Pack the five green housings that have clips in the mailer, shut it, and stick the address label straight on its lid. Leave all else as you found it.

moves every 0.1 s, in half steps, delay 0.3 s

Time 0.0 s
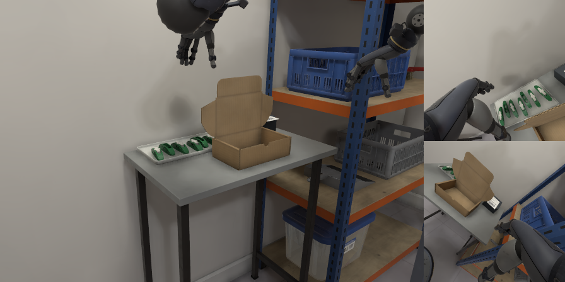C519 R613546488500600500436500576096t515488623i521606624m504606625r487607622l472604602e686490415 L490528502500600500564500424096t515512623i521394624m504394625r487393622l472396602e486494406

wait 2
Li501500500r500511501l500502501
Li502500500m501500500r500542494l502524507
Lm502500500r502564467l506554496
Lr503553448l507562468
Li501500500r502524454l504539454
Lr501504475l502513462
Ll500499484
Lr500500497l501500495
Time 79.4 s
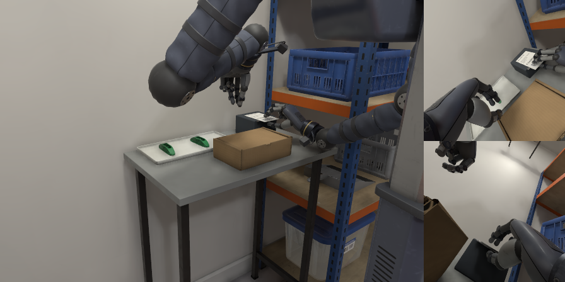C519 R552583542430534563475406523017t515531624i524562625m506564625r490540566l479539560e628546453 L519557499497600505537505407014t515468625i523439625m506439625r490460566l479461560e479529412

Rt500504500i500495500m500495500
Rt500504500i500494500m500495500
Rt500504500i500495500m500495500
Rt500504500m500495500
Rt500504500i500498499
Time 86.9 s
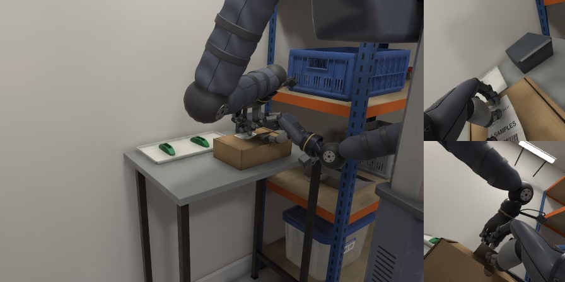C519 R537577488430534563474406523019t516527624i524562626m506561625r490541562l478540557e638544423 L528582505496600505559507419013t515467624i523439625m506439625r490460566l479461560e496539416

R500498502r500500502
Rt499502500 Lt502503501
R500500500r500499501l500499501
R502500500t499502499
R502500500
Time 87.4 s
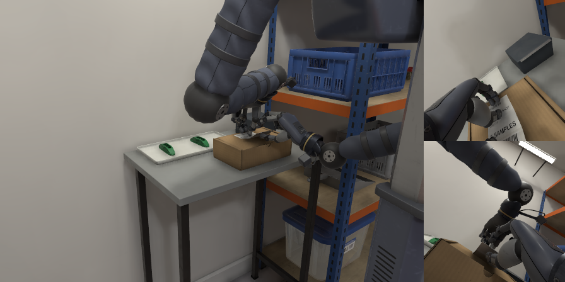C519 R537576487430534563475406523018t515529625i524562626m506561625r490541565l479540559e639544422 L528582505496600505559507419014t515467624i523439625m506439625r490460566l479461560e496539416

R502500500 Lt502503501
R502498498
R504498497t499503499
hold
R503498495
Rt500504499
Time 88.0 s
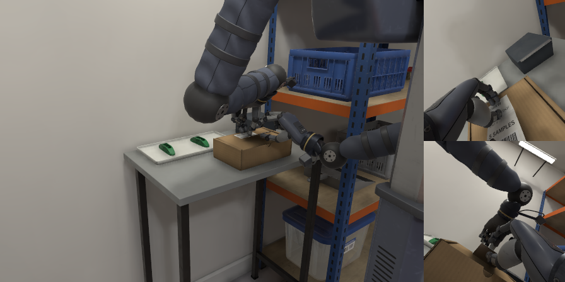C519 R538576487430534563474406523018t515529625i524562626m506561625r490540566l478539560e639544422 L528582505496600505559507419014t515468624i523439625m506439625r490460566l479461560e496539417

R503498495
hold
R503498495t500505499
R505498495t501505499 Lt503503500
R505498495
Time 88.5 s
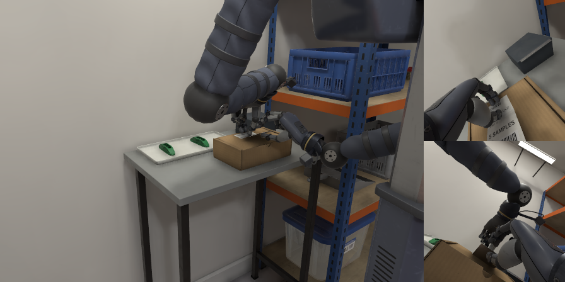C519 R538576487430534563474406523018t514529624i524562626m506561625r490540566l478539560e639543421 L527582505496600505559507419014t515468624i523439625m506439625r490460566l479461560e496539417

R504498497t501501500
Rt500499501
R500500500 Lt503503502
hold
hold
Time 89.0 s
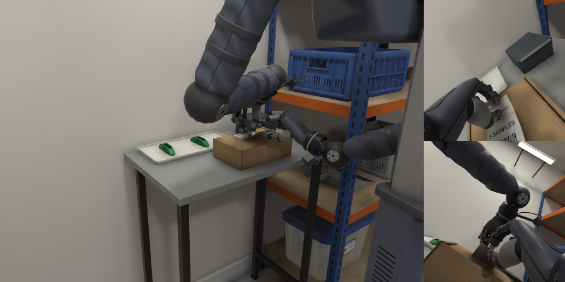C519 R539575485430534563474406523013t515534623i524562626m506561625r490540566l479539560e641543420 L528583505496600505559507419014t515468623i523439625m506439625r490460566l479461560e496539417

hold
hold
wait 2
R499502504
hold
hold
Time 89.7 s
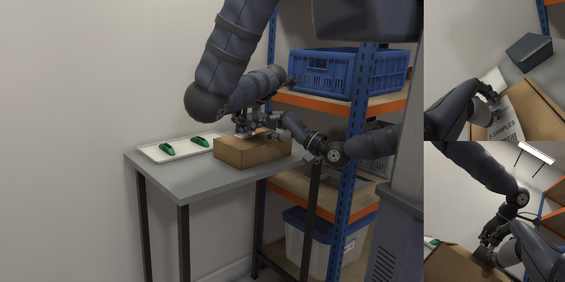C519 R539575485430534563474406523014t515532625i524562626m506561625r490540566l479539560e641543420 L527582505496600505559507419014t515468624i523439625m506439625r490460566l479461560e496539416

hold
R510496490t500492500i500507500m500508500 Lt503505501i500498500m500498500
R526494476 L498514498
R554492477 L496502493t503505501
R582492490i500503500 L493490487t503505501
R605492505 L482488481t501505501
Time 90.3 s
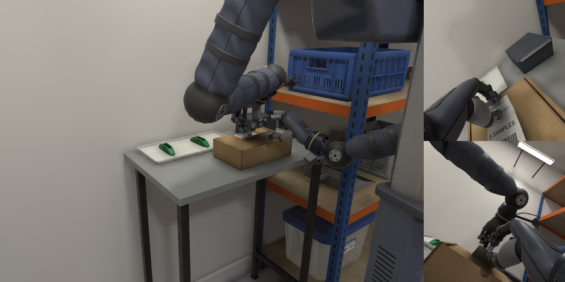C519 R541575484430534563474406523021t515529625i524565626m506565625r490540566l479539560e642543419 L527582505496600505559507419015t515468624i523438625m506438625r490460566l479461560e496539417

R620494519 L473496475t498499500
R623496524 L477512478t497497499
R615496524 L488520490
R592496522 L495516497
R567498517 L498510500
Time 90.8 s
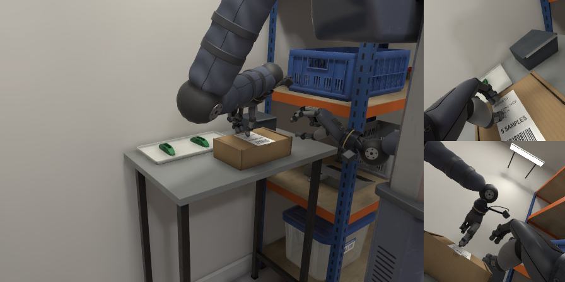C519 R566573485430535563474406523030t515525624i524569626m506569625r490540566l479539560e661537416 L523581500495600505559507420021t517472625i523437625m506437625r490460566l479461560e493538412

R533500510 L499498504t498499500
R507500505 L508488511
L537488529e528508539
L562498543e548512554
L552510534t501500500
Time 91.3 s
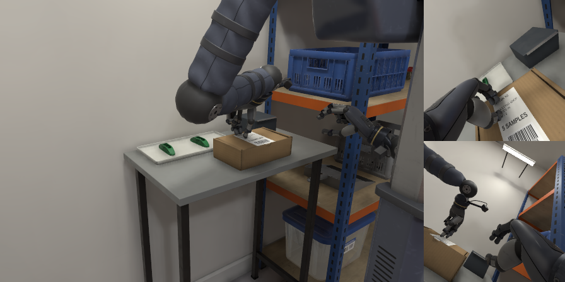C519 R585572489430534563474406523030t515525624i524569626m506569625r490540566l479539560e676531419 L523582500496600505559507420018t515470624i523437625m506437625r490460566l479461560e492538411

L526518517
L505514505
L500508498
L499498496
L506488491
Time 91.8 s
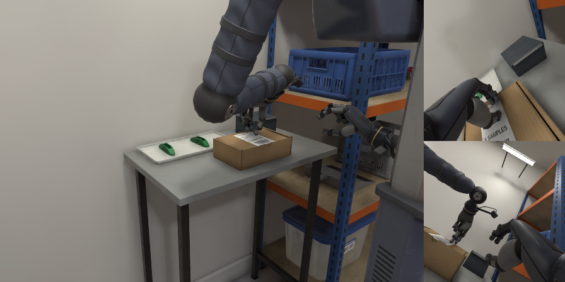C519 R585572489430534563475406523030t515525624i524569626m506569625r490540566l479539560e676531419 L533582507495600505559507420018t512469624i523437625m506437625r490460566l479461560e500540420

L521486471
R502500498 L537490450
L541502439
L540512443e513508471
L527520462
